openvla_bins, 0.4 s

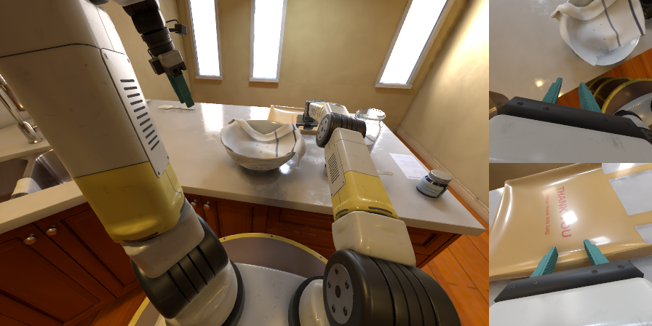R 348 -205 1090, 12 16 98, 99 10 -13, 62. L -188 -201 593, 20 68 70, 62 47 -63, 40. Camera 502, 0 -80 -59

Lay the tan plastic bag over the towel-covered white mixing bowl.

128 129 128 128 128 128 144 128 128 128 128 128 128 91
